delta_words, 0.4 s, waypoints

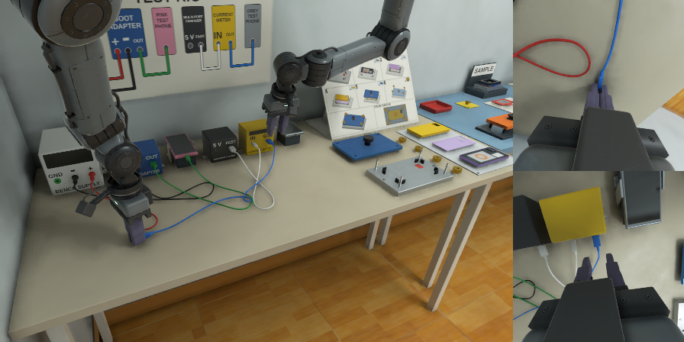R 64 440 968, -11 97 24, 91 0 42, 29. L -263 526 577, 0 100 0, 67 0 -74, 6. Base. Camera 543, 1 52 85, 100 -1 0

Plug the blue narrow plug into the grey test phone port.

R left 11 up 24 near 34 tipnear 6 ccw 9 tipleft 16 L right 47 up 61 away 39 tipaway 7 cw 12 tipright 2 close 6 B500500500
